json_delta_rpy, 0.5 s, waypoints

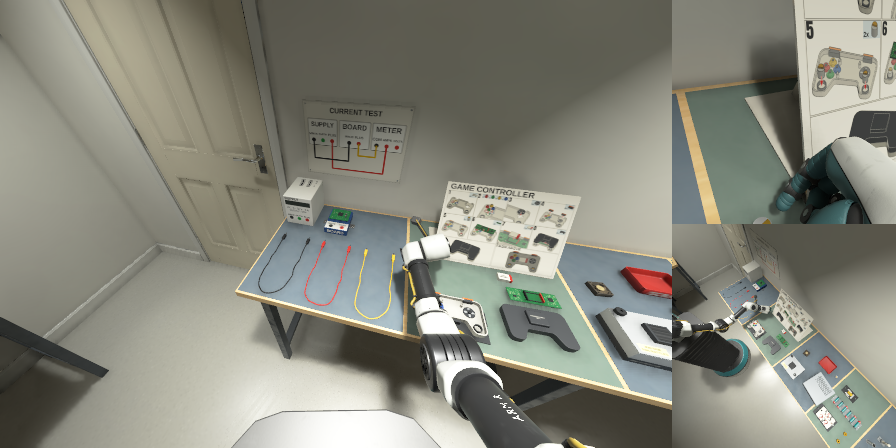R 665 -341 42, 37 22 -90, 49 -87 -1, 15, tips 15 25 124, 16 68 125, 6 43 74, -10 40 66, -21 39 59. Base. Camera 86 -5 691, 76 -1 -66, -1 -100 0

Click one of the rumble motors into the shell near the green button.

{"arm": {"position": {"x": 9.4, "y": 4.7, "z": -15.1}, "rotation": {"roll": -0.1, "pitch": 0.0, "yaw": 0.0}, "thumb": {"thumb_x": 0.1, "thumb_y": -0.2, "thumb_z": 0.0}, "index": {"index_x": -0.1, "index_y": 0.2, "index_z": 0.0}, "middle": {"middle_x": -0.1, "middle_y": 0.3, "middle_z": -0.8}, "ring": {"ring_x": -0.1, "ring_y": -0.2, "ring_z": -0.5}, "little": {"little_x": -0.1, "little_y": 0.6, "little_z": -0.2}}, "base": {"forward": 0.0, "left": 0.1, "turn_left": 0.0}}
